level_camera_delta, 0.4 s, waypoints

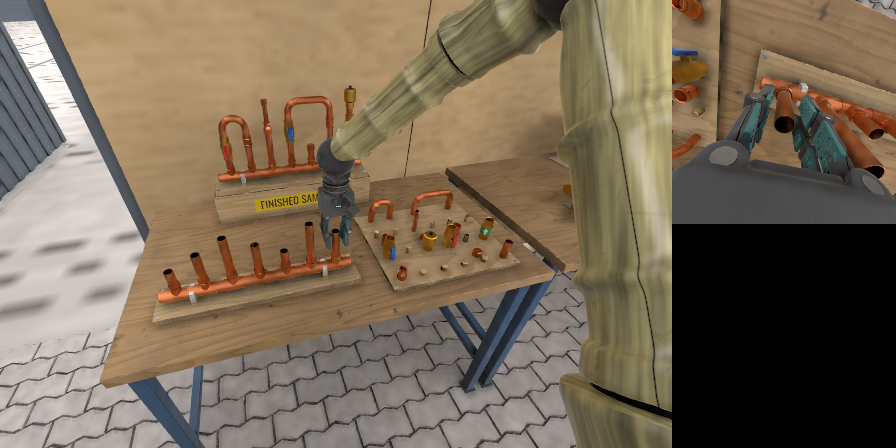R -1 524 639, 0 100 0, -96 0 -27, 35. Base. Head -14 37. Camera 650, 0 60 80, 100 0 0

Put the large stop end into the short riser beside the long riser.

R500489500500500500500 B500500500 E500500
